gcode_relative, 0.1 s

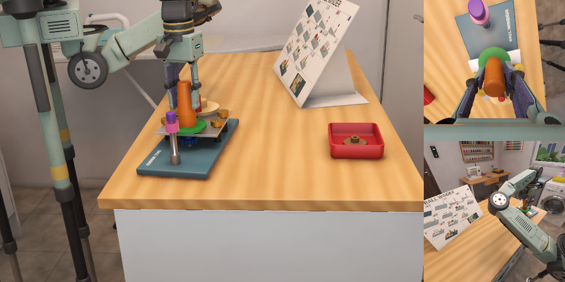R 426 -397 127, 0 0 -100, -74 67 0, 36. Base. Camera 253 -1428 473, 20 90 -40, 97 -24 -6

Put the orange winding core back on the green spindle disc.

G91 G1 X1.1 Y-0.3 Z-3.1 A0.0 B0.0 C0.0 S26.2
